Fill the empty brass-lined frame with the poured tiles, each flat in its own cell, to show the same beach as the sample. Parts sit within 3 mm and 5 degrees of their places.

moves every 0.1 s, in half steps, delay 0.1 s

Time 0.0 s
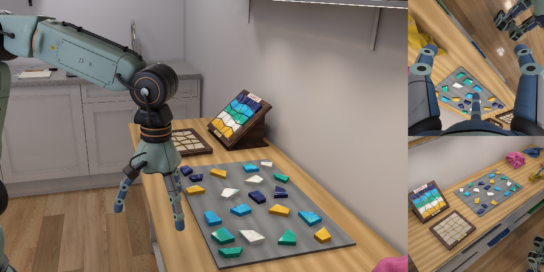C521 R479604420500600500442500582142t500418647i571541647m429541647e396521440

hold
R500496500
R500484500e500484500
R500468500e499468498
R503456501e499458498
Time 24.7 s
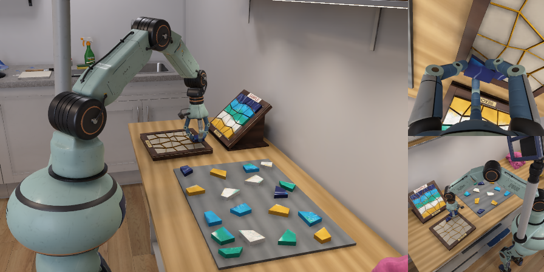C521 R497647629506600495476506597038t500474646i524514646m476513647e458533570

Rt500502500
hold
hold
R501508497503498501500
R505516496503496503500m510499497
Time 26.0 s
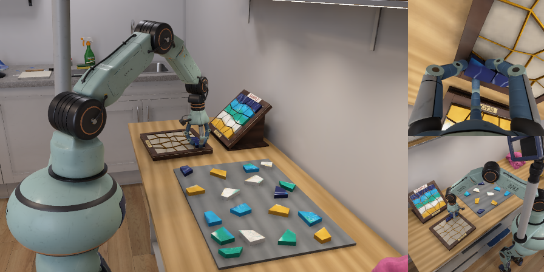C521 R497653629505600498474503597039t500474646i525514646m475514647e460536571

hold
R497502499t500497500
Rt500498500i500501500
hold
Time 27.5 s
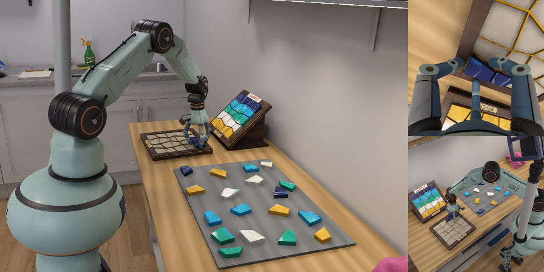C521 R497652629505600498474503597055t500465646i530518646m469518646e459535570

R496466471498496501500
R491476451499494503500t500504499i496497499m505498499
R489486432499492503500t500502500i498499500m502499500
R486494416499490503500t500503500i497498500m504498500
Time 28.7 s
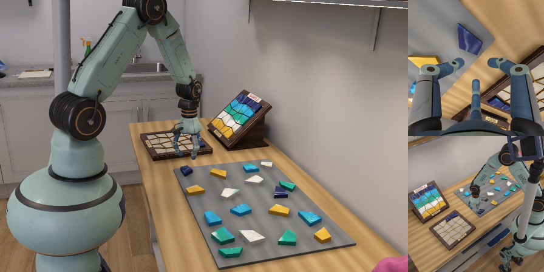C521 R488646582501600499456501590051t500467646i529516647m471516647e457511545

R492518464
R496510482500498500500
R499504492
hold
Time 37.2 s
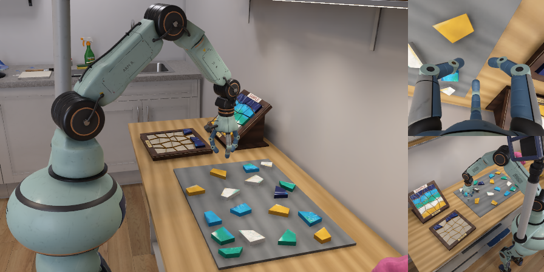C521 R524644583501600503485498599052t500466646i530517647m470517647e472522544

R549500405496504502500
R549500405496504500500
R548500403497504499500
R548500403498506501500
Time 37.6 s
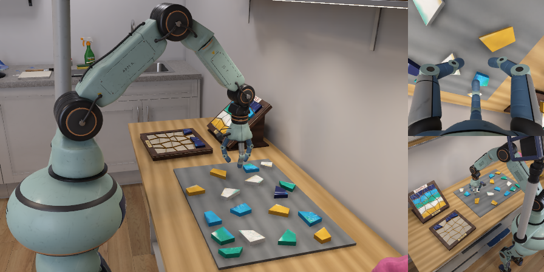C521 R534644562500600501488499599052t500466646i530517647m470517647e477521534

R548500403
R548500403498504501500
R548500403498506501500
R549502405
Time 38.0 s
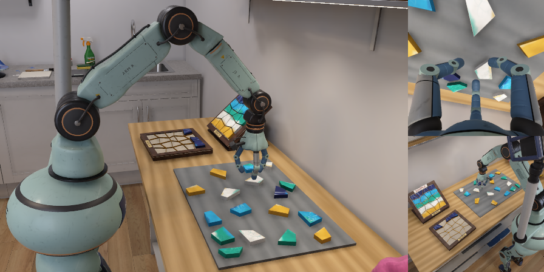C521 R545644540499600501492499600052t500466646i530517647m470517647e483523523

R548506403497504499500
R547512406497504499500
R542518417498504501500
R534522430
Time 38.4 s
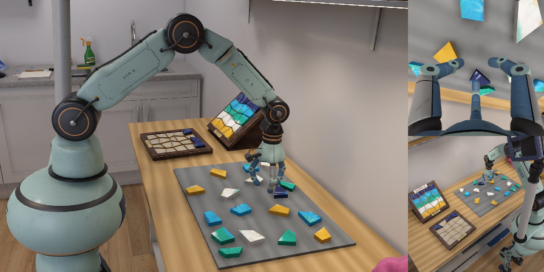C521 R555645519499600500495500600052t500466646i530517647m470517647e488527513

R527522448499502498500
R517516466499502498500
R510510482
R504504494
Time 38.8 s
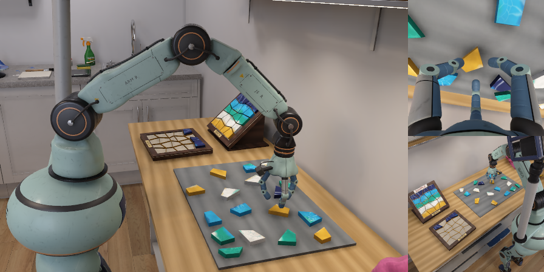C521 R561650507499600500497500600052t500466646i530517647m470517647e493533507

hold
hold
hold
R497510497501500497500
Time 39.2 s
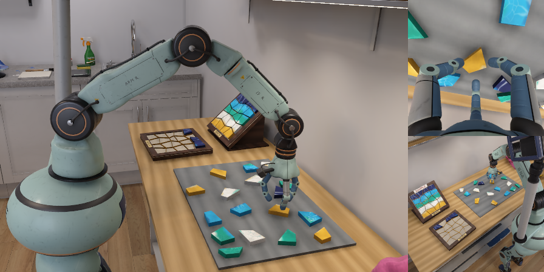C521 R561650506499600500497500600052t500466646i530517647m470517647e493534506

R495520494
R498526495501500497500
R501528497t500504500i496498500m505498500
R500520500
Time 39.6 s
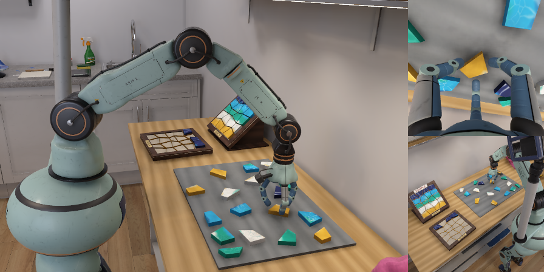C521 R561655505501600500497500600052t500467646i530517647m470517647e494535506

R500510500t500504500i496498500m505497500
R500504500t500504500i496498500m505497500
Rt500504500i496498500
Rt500499500i499500500m501499499
Rt500503499i495497498m506496498
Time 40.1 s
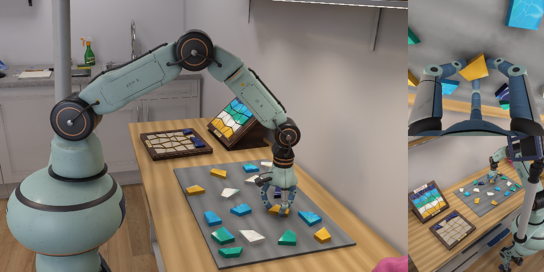C521 R561657505501600500497500600041t500472647i525515647m476515647e495536506

R500498500t500506498i492495497m509495496
R500486500m508495497
R499472503
R490466511500502500500
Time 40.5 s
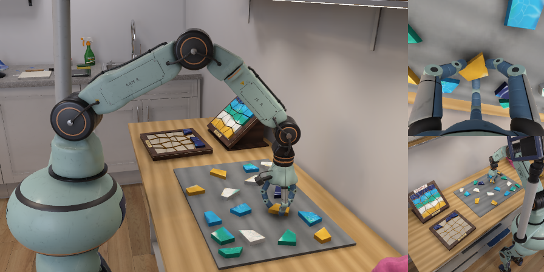C521 R561655505501600500497500600039t500472646i524513646m477514646e494536506

R479464521500504500500
R464466536498508501500
R450470554499512503500
R437476566499514503500
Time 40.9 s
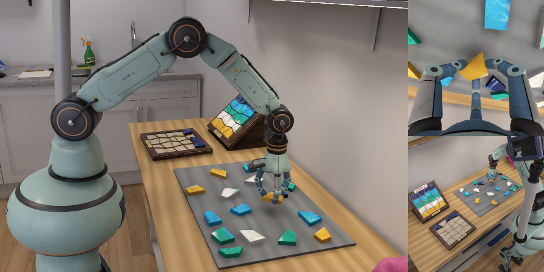C521 R555647511501600500501500600039t500472646i524513646m477514646e490528508

R432482573498516501500
R429490576500518500500
R427496577501518502500
R426500575499518503500
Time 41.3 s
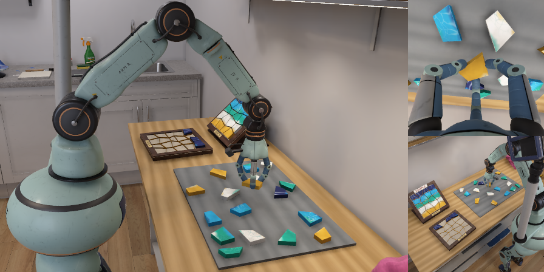C521 R540644527501600499514501599039t500472646i524513646m477514646e481519516

R427500577499518503500
R427500577501516502500
R428500574501516502500
R426500575499518503500
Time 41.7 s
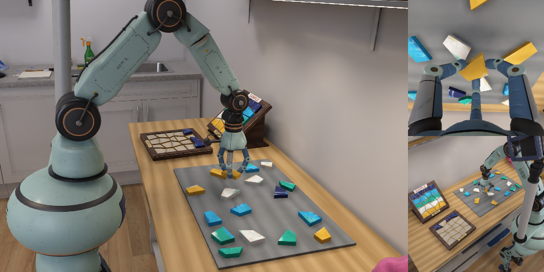C521 R524644545500600498527502596039t500472646i524513646m477514646e474514525

R429500576498518501500
R427500577500518500500
R427500577501516502500i494497498m506495498
R426500575499516503500
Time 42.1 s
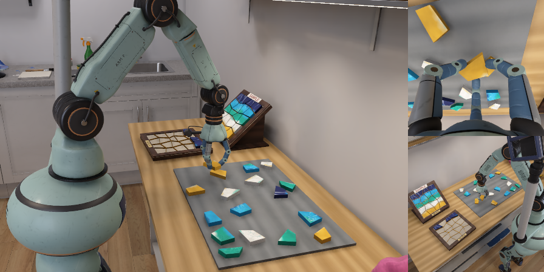C521 R508644562500600497540503592039t500472646i524513646m477514646e466511534

R428500574499518503500
R429500576500518500500
R427500577500518500500
R426500575501518502500
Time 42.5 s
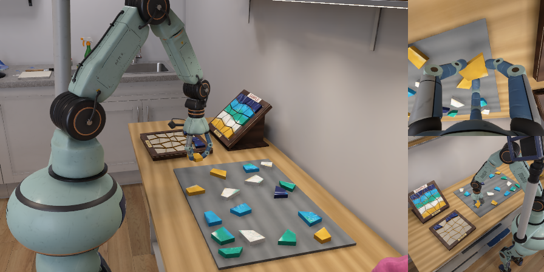C521 R493644578499600495552504585039t500472646i524514646m476514647e459511543

R427500577499516503500
R427500577499516503500
R427500577500518500500
R426500575500518500500
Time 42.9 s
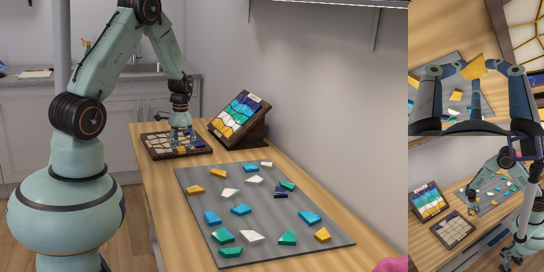C521 R477644595498600494562506578039t500472646i524514646m476514647e452512552

R430500573501516502500
R437504566501516502500
R447510557500514500500
R462514541500508500500
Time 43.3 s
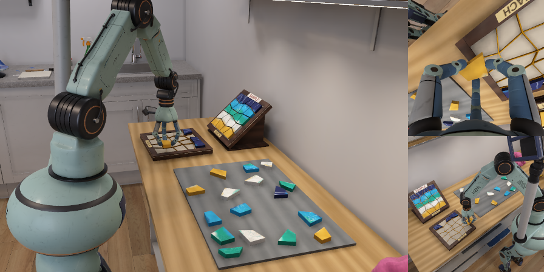C521 R462645611498600494572506569039t500472646i524514646m476514647e445515561

R475514527501506502500
R486508513
R494504505
hold
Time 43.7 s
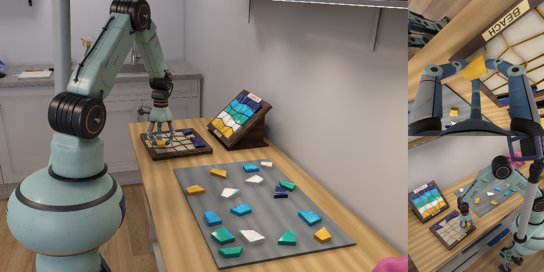C521 R457647616497600494574506566039t500472646i524514646m476514647e442518566

hold
hold
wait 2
R503504503498500505500
R507508506496500511500
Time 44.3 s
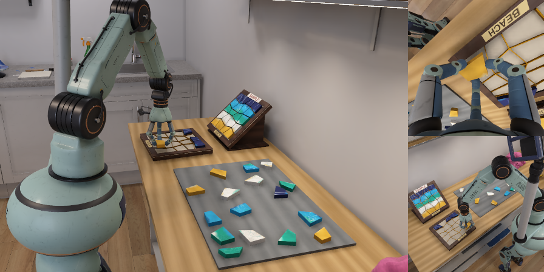C521 R457647616496600494574507567039t500472646i524514646m476514647e442518566

R506512504496500511500
R502514504
R501516502499500503500
R500518500
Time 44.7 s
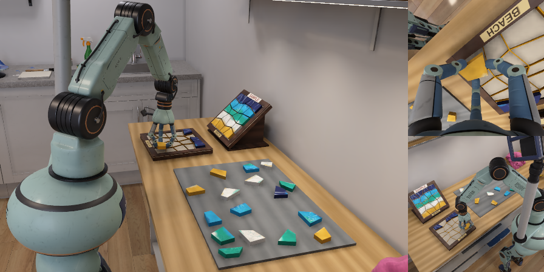C521 R458650617491599492574513566039t500472646i524514646m476514647e445521568

R500516500
R500512500t500505498i496497498m505496498
Rt500502499i499499499m502499499
Rt500499500i501501500m499501500
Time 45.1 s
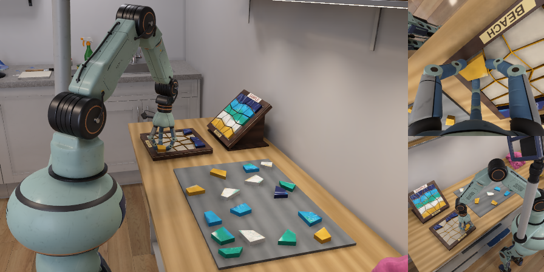C521 R458653617490599491574513566040t500472646i524514646m476514647e446524569

Rt500497500i503502500m497502500
Rt500495500i504502500m496502500
Ri503502500
Rt500498500m497501500
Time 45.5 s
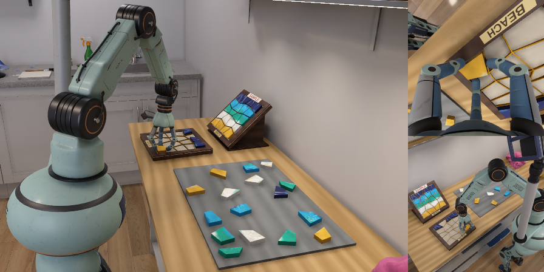C521 R458653617490599491574513566048t500467646i528516646m473516647e446524569

Rm498501500
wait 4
R500486500
R501472497
R505466487500502500500
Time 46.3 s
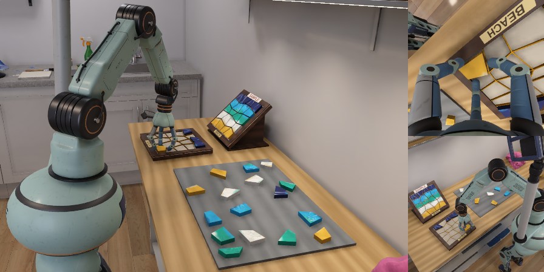C521 R458652617490599491574513566051t500466646i529516646m471517647e446523569

R510466474499506498500m501499500
R520472456501510497500t500504499i495497499m506497498
R528484435499512498500t500499500i500501500m501500500
R535494418499516498500t500503500i496498499m504498499
